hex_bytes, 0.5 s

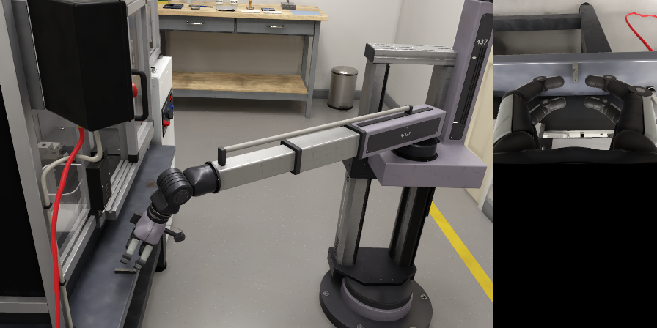R -270 754 930, -48 87 -1, 2 0 -100, 28, tips 18 -22 131, 18 22 131, -18 22 131, -18 -22 131. Camera 805, 2 45 89, 100 -4 0

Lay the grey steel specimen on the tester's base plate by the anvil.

8878058E78007C5802C76800800800800800800800800800800800800
